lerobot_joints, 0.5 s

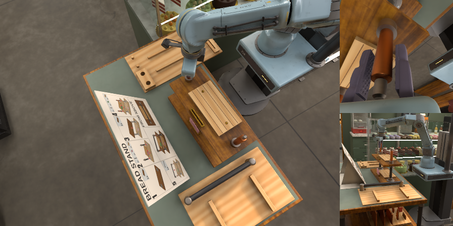R joints -44 41 -70 90 -114 -92 36, 573 19 247, 0 -1 -100, -64 -77 1, 29. Torso joints 523. Base. Camera 798 332 853, -11 -30 -95, -87 48 -5
{"j1.pos": -43.8, "j2.pos": 41.0, "j3.pos": -70.0, "j4.pos": 89.8, "j5.pos": -113.7, "j6.pos": -92.1, "j7.pos": 36.5, "grip.pos": 41, "t1.pos": 523.0, "forward.pos": 0.0, "left.pos": 0.0, "turn_left.pos": 0.0}

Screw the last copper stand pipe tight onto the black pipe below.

{"j1.pos": -38.0, "j2.pos": 37.9, "j3.pos": -59.7, "j4.pos": 86.6, "j5.pos": -120.7, "j6.pos": -89.0, "j7.pos": -20.0, "grip.pos": 41, "t1.pos": 523.5, "forward.pos": 0.0, "left.pos": 0.0, "turn_left.pos": 0.0}
